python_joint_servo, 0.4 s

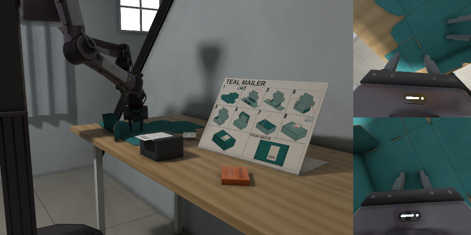R joints 5 12 -28 64 -38 -27 -11, 416 -28 18, 20 52 -83, 94 -35 1, 39. L joints 36 31 -62 80 -69 -40 85, 427 132 115, 2 -5 -100, -56 -83 3, 68. Torso joints 945. Base. Camera -145 -1470 329, 47 87 -17, 88 -48 0
right.servo_j([0.092, 0.212, -0.491, 1.110, -0.663, -0.463, -0.185])
right.gripper.move(0.039)
left.servo_j([0.620, 0.542, -1.090, 1.403, -1.210, -0.699, 1.481])
left.gripper.move(0.068)
torso.move(0.945)
base.move(0.000, 0.000, 0.000)

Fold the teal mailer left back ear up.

right.servo_j([0.097, 0.199, -0.509, 1.065, -0.631, -0.456, -0.208])
right.gripper.move(0.040)
left.servo_j([0.641, 0.315, -1.014, 0.851, -0.977, -0.643, 1.576])
left.gripper.move(0.083)
torso.move(0.944)
